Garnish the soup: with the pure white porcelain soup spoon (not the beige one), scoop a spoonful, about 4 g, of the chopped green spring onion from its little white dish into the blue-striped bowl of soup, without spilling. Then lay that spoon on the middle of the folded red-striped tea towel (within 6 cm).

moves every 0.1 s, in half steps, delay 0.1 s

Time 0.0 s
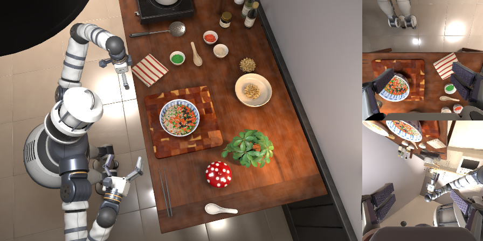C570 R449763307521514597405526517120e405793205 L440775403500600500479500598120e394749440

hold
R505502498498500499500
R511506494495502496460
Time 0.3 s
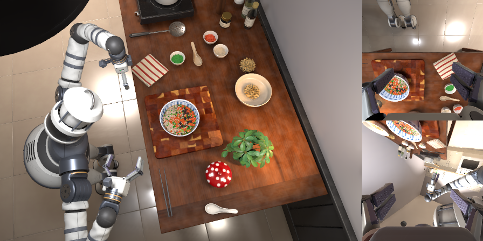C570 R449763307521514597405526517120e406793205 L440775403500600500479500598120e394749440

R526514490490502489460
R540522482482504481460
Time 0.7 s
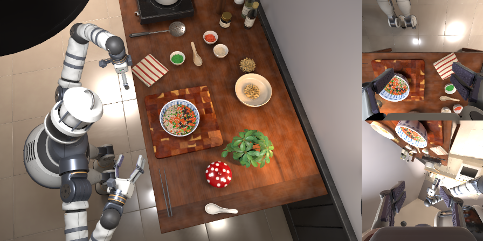C570 R455767304524520595408536516080e407793205 L440775403500600500479500598120e394749440

R562532472472506473500
R565534471471506472500
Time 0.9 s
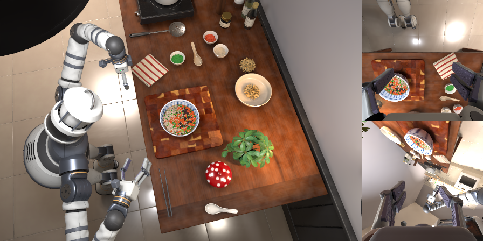C570 R461770301528526592412546514080e408792205 L440775403500600500479500598120e394749440

R565534471471506472500
R565534471470504474500
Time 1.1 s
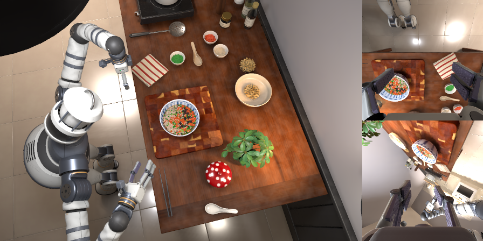C570 R466772299531531590416553511056e410791206 L440775403500600500479500598120e394749440

R565534471467502475500
R565534471467502475500
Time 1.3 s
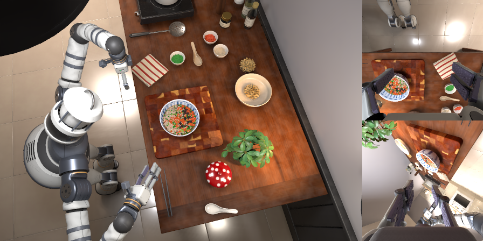C570 R474777296536538585422563505043e412790206 L440775403500600500479500598120e394749440

R562532472467502475500
R563532470467502475500
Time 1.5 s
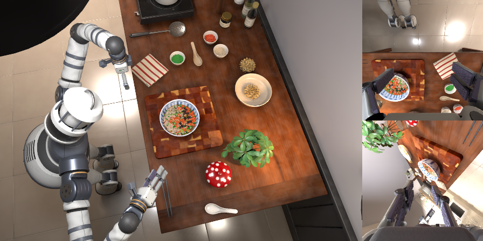C570 R481780293539544581428569497043e414789207 L440775403500600500479500598120e394749440

R565532471466500477500
R565532471466498479500
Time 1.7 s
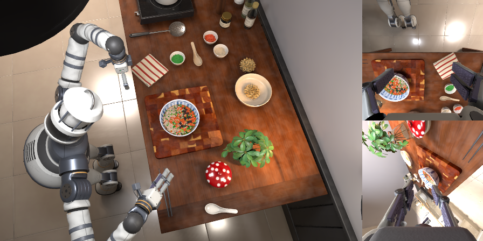C570 R487783290543549575434574489043e417788208 L440775403500600500479500598120e394749440

R565534471466498479500
R565534471466498479500
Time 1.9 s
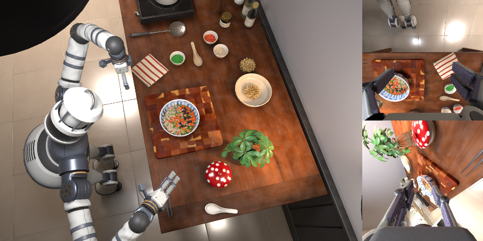C570 R492785288545553571438576482043e420786209 L440775403500600500479500598120e394749440

R565532471465496481500
R563532470464496482500
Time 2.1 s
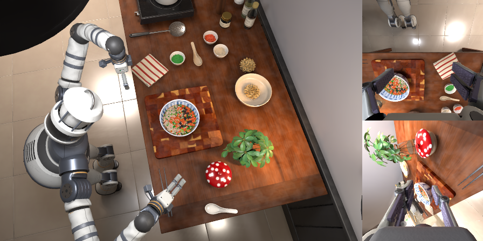C570 R500790284549559564445578470043e423785210 L440775403500600500479500598120e394749440

R565532471464494482500
R564532473464494482500
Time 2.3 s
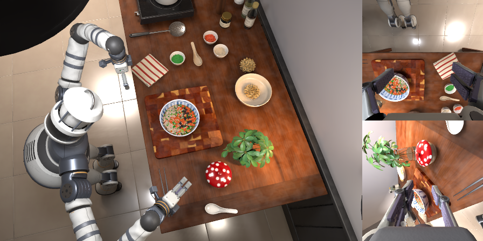C570 R506793281551564557450577459043e426784211 L440775403500600500479500598120e394749440

R562532472463494484500
R563532470463494484500
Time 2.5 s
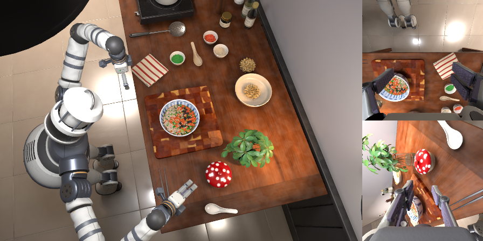C570 R513796279553568551456574449043e429782213 L440775403500600500479500598120e394749440

R565532471462492486500
R564532473462492488500
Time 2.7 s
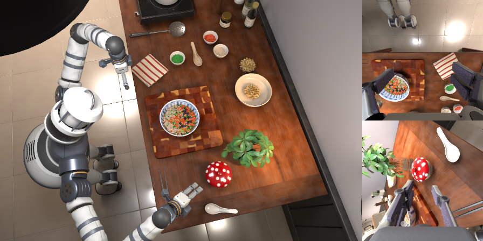C570 R519800276555571544461568439043e433781215 L440775403500600500479500598120e394749440

R564532473462492488500
R564532473461490490500
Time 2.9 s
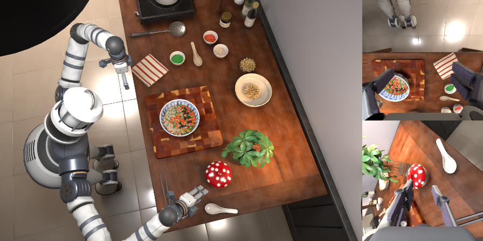C570 R525803273556574536465561429043e436780218 L440775403500600500479500598120e394749440

R562532472463490491500e540498533
R562532472462490492500
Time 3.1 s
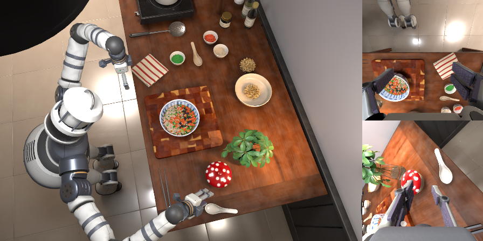C570 R532806270557577528470552420043e440779221 L440775403500600500479500598120e394749440

R562534472462490492500
R564532473461488494500
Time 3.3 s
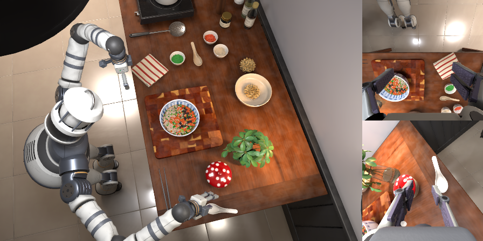C570 R536809268558578523473545415043e444779225 L440775403500600500479500598120e394749440

R564532473462488497500
R564532473462490497500
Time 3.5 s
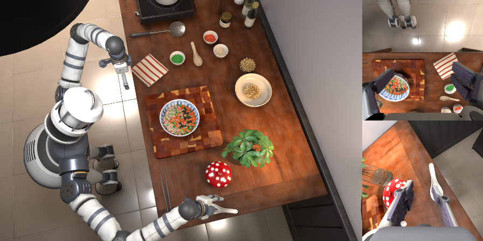C570 R544813264558580513479530407043e448778229 L440774403500600500479500598120e394749440

R560532476464490498500
R557528479466490498500
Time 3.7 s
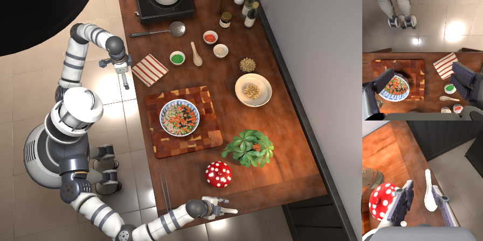C570 R550817262558581505482518403043e453778234 L440775403500600500479500598120e394749440

R547524483472492499500
R533516490479494498500
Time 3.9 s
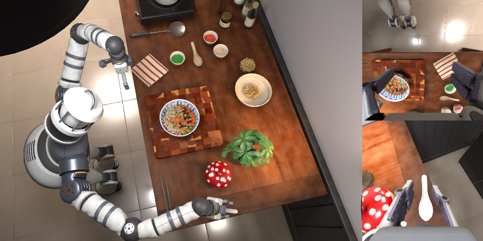C570 R556819260558582498486507401043e457778240 L440775403500600500479500598120e394749440

R518508495487496499500
R507502499
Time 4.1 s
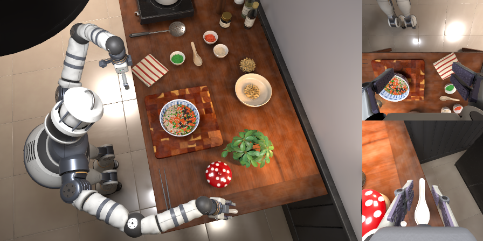C570 R558821259558581494488501401043e459779244 L440775403500600500479500598120e394749440

hold
hold
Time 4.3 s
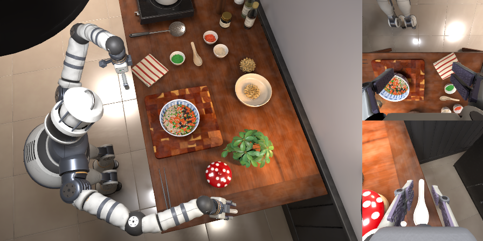C570 R559821258558581493488500401043e460779246 L440775403500600500479500598120e394749440

R502502501
R504512500
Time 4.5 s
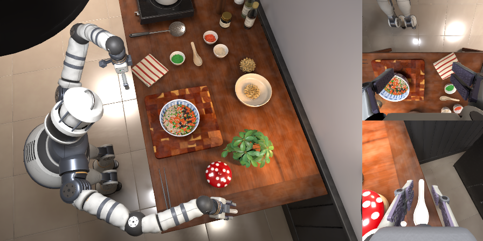C570 R559821258558581493488500401043e460779246 L440775403500600500479500598120e394749440

R508528501
R513546499
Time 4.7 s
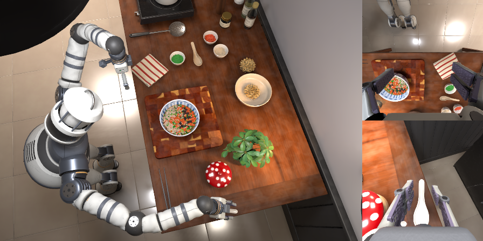C570 R559823258558581493488500401043e460779246 L440775403500600500479500598120e394749440

R518560499
R517562496
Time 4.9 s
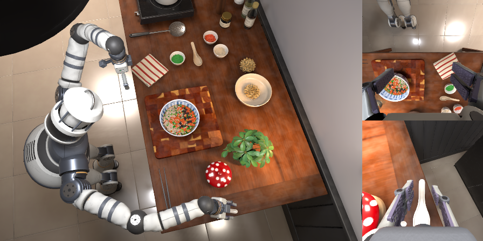C570 R561828258558581493488500401043e461781247 L440775403500600500479500598120e394749440

R515554500e510536517
R512538498
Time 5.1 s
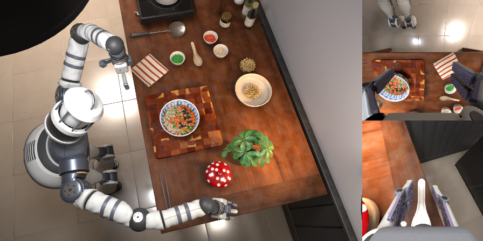C570 R563834258558581493488500401043e462784249 L440775403500600500479500598120e394749440

R509526499
R504512500
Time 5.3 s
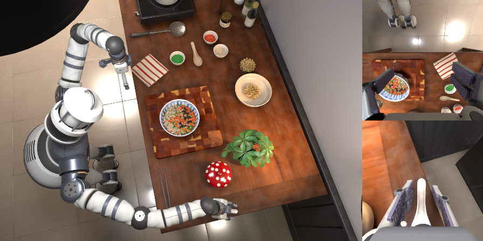C570 R564838258558581493488500401043e463788251 L440775403500600500479500598120e394749440

hold
hold
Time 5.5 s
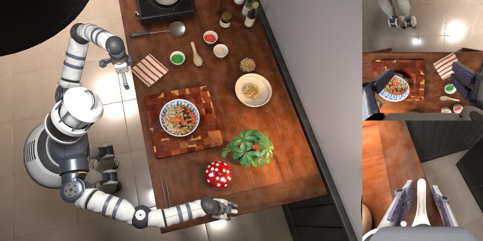C570 R564839258558581493488500401043e464789252 L440775403500600500479500598120e394749440

R500498500500500500460
R500498500500500500460
R500500500500500500460
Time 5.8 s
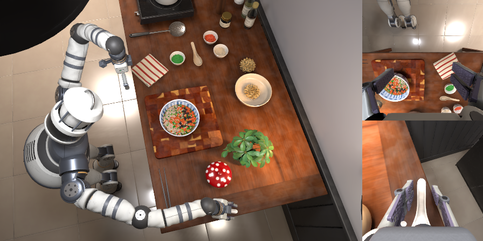C570 R564839258558581493488500401043e464789252 L440775403500600500479500598120e394749440

R500500500500500500460
hold
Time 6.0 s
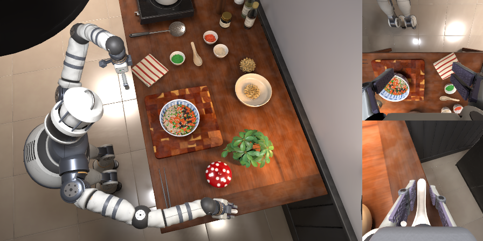C570 R564838258558581493488500401021e464789252 L440775403500600500479500598120e394749440

hold
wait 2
R498488504
